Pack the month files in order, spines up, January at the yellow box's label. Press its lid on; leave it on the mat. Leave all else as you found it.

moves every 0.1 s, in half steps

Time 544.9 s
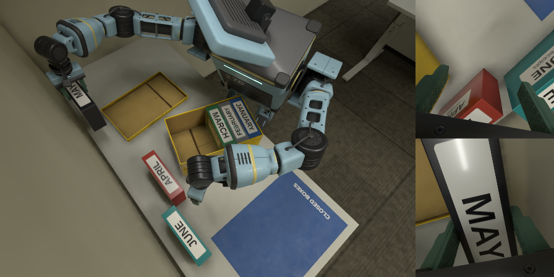C563 R368688402493600493425490435059e415654466 L496704306500600501466501406086e571649322

R500440500 L502500482
R500462500e505480490 L500500496498498500503
R500482500e504486498
hold
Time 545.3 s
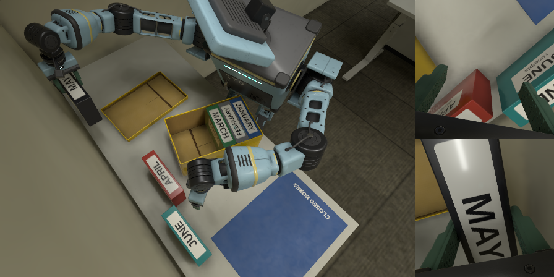C563 R368679402493600493425490435059e416650464 L496704303499600500470500405089e571649322

hold
hold
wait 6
B500501498
B500505490
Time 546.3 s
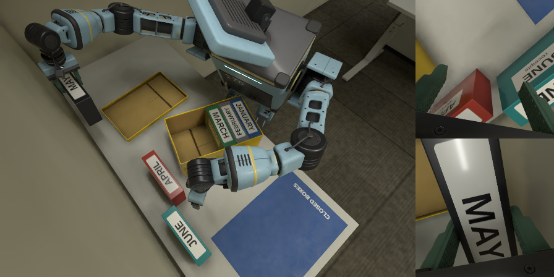C563 R368679402493599493425490435059e416650465 L496704303499600500470500405089e571649322

R502496500 L502500500 B500511480
B500517470
B501522461
B501527452
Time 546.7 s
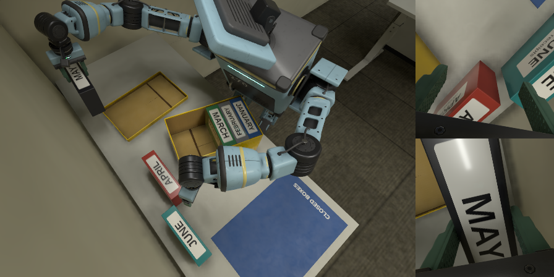C563 R372679418492599494418490443059e424650473 L488704306499600500460500408089e566649318

B502530446
B502533441
B502534438
B502535436
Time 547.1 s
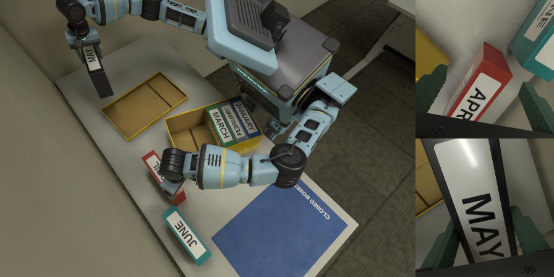C563 R381679443491599496409490459059e442650487 L475704312499600500444500417089e554649309

B502535437
B502534439
B502532442
B502529447
